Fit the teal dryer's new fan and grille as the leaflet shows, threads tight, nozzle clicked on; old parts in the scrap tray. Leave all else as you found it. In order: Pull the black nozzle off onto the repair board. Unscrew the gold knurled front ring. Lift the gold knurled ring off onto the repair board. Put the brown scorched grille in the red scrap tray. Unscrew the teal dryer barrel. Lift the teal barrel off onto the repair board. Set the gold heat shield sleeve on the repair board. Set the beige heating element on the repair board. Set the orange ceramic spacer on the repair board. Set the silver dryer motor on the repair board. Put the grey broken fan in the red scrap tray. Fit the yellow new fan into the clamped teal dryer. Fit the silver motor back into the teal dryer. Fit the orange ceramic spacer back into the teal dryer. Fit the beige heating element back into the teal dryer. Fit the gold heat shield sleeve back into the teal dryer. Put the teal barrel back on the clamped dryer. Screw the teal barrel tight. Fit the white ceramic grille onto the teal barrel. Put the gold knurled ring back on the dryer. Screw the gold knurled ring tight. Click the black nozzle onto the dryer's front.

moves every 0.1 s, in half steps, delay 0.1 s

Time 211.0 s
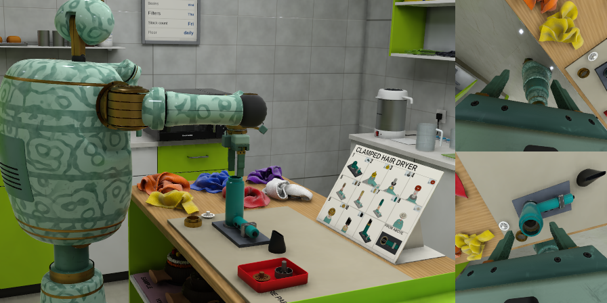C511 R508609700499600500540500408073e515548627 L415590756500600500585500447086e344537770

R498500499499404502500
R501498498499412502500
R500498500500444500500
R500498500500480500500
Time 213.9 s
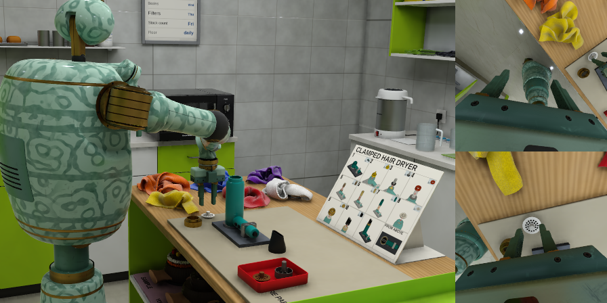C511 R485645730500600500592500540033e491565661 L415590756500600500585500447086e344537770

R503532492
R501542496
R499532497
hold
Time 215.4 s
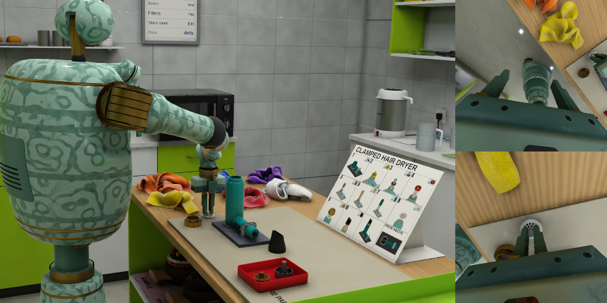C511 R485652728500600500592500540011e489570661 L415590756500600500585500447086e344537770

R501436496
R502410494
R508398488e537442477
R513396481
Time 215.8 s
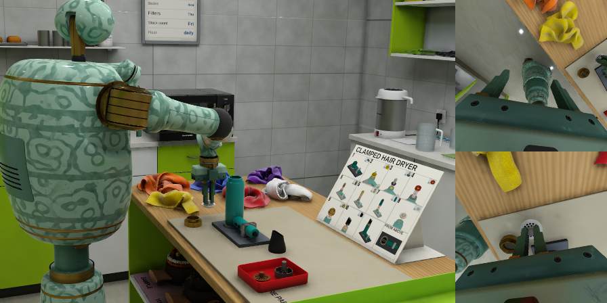C511 R486640728500600500592500540011e494561659 L415590756500600500585500447086e344537770

R520396473
R526400467
R534408457
R541416447
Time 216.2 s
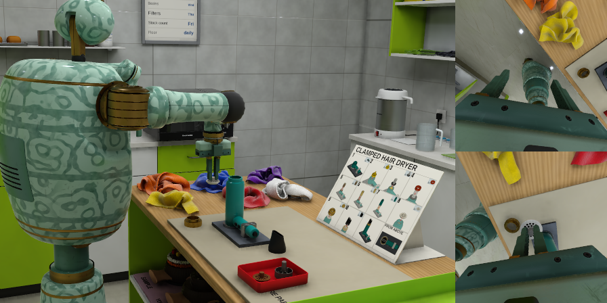C511 R490618723500600501592500540011e503548652 L415590756500600500585500447086e344537770

R548430438
R555444430
R554468430
R549490436
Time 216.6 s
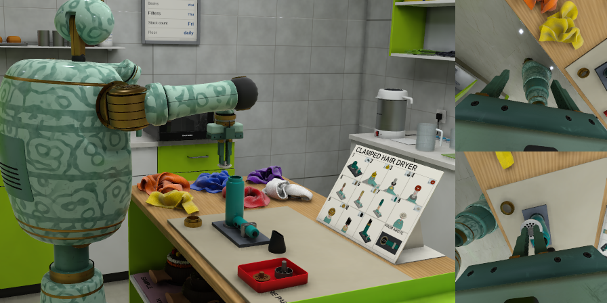C511 R501603710500600501592499540011e511538638 L415590756500600500585500447086e344537770

R533508458
R517514481500500500500
R504512493
R501506496
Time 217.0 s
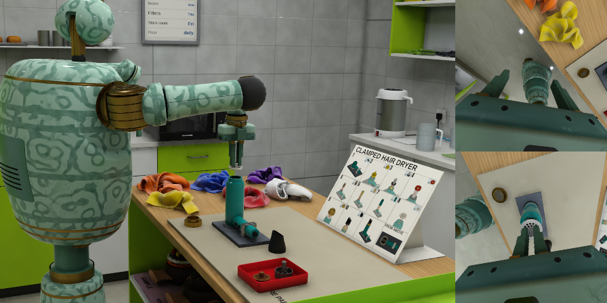C511 R508603701500600500592500540011e514537629 L415590756500600500585500447086e344537770

hold
R501502498
hold
hold
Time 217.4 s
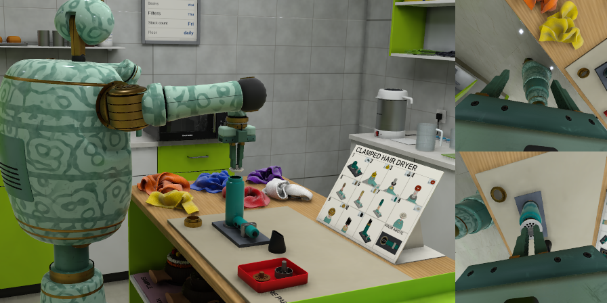C511 R509604701500600500592500540011e514538628 L415590756500600500585500447086e344537770

hold
R496506499
R497514497
R497526497
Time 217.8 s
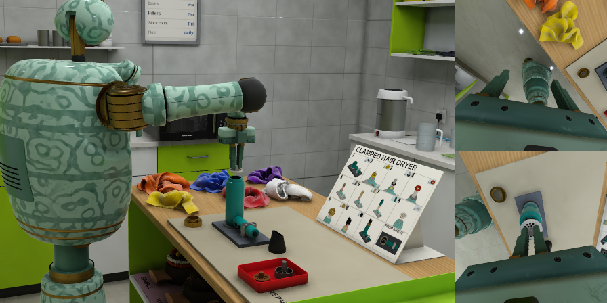C511 R508605700500600500592500540011e515538628 L415590756500600500585500447086e344537770

R498532499
R498524499
R500508500
hold
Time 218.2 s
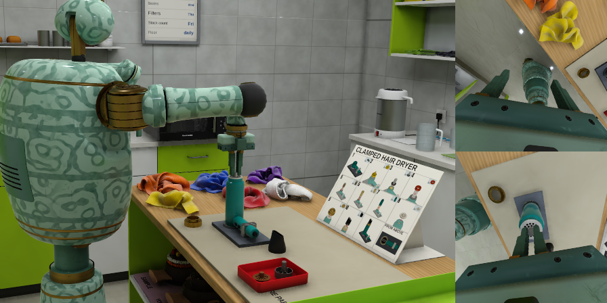C511 R508610700500600500592500540011e515541629 L415590756500600500585500447086e344537770

hold
R500500500500500500514
R500498500
hold
hold
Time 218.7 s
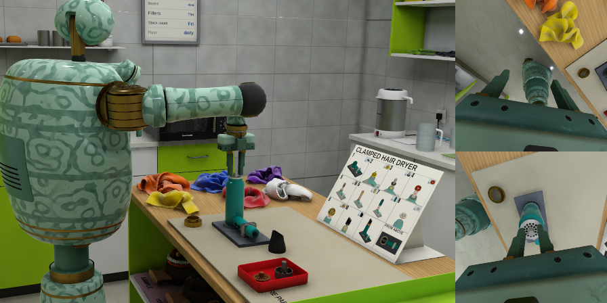C511 R508610700500600500592500540025e515542629 L415590756500600500585500447086e344537770

hold
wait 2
R500478500
R496458501500500500510
R477452505
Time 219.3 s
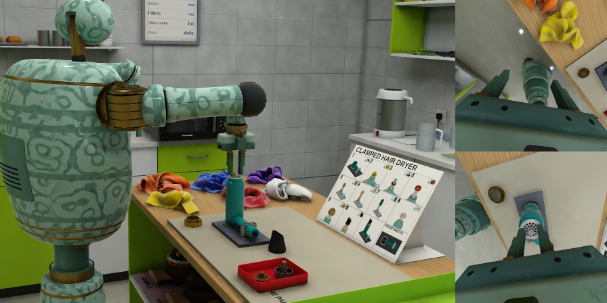C511 R508608700500600500592500540025e515541629 L415590756500600500585500447086e344537770

R453460509500500500523
R427484515
R411512520500502500515
R411542520
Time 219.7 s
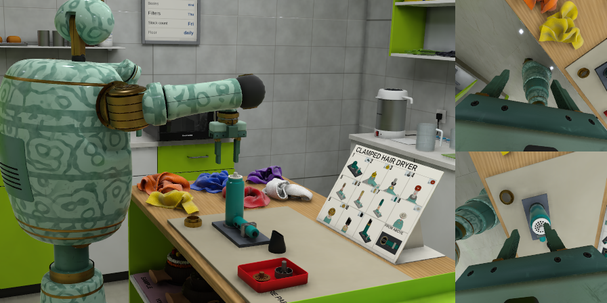C511 R499601702500600500592500540050e513536631 L415590756500600500585500447086e344537770

R420562517500500500515
R435578512
R448590510
R461596508
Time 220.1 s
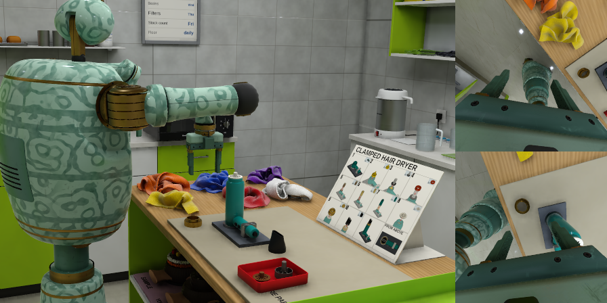C511 R481613706500600500592500539080e510544640 L415590756500600500585500447086e344537770

R471598505
R482592502
R492580499
R496556499
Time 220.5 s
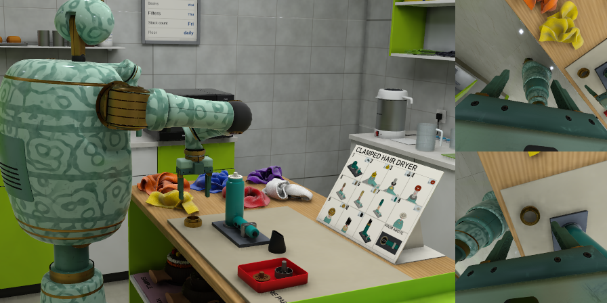C511 R475634708500600500592500539080e506557645 L415590756500600500585500447086e344537770

R498534499e494528498
R500514500
R501506498
hold
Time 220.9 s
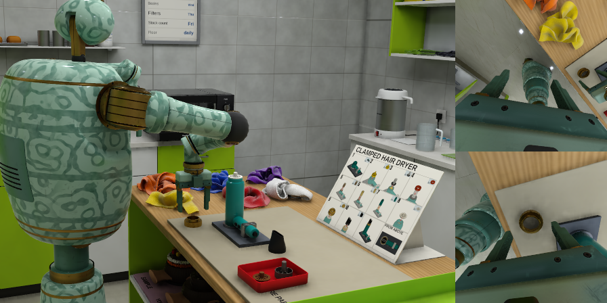C511 R474643708500600500592500539080e504563646 L415590756500600500585500447086e344537770

R500502500
hold
hold
hold
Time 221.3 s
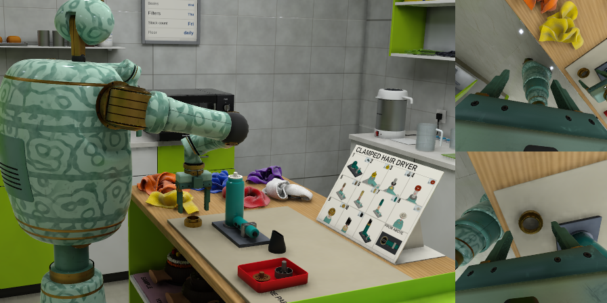C511 R474644708500600500592500539080e504564646 L415590756500600500585500447086e344537770

R498524499
R498548499
R497550501
R497536501
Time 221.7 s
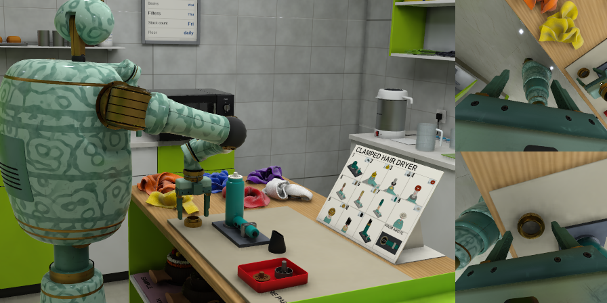C511 R474650708500600500592500539080e503567646 L415590756500600500585500447086e344537770

R498520499
hold
hold
hold
R500498500500500500462
